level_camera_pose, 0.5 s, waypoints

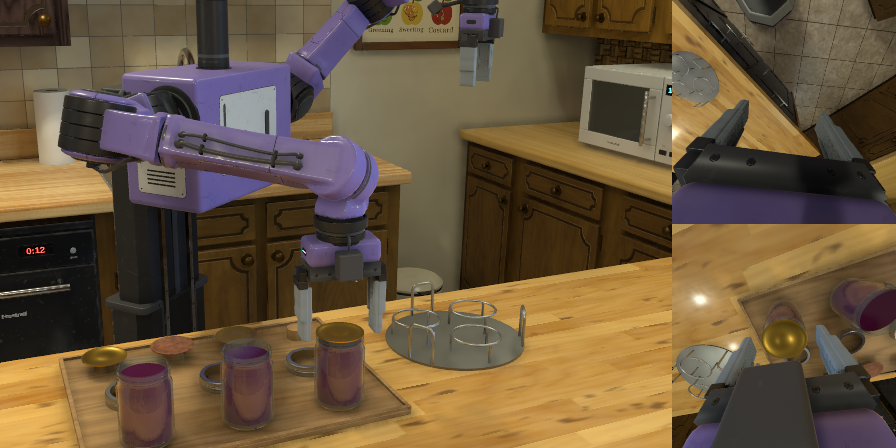R 10 432 990, 1 100 0, -96 1 -29, 88. L 276 169 1605, 0 100 0, 45 0 89, 94. Camera 1471, 0 28 96, 100 -1 0
R503608497501600500404501471088 L569542651500600500545500589094

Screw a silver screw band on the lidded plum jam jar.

R495603516500600500404500470088
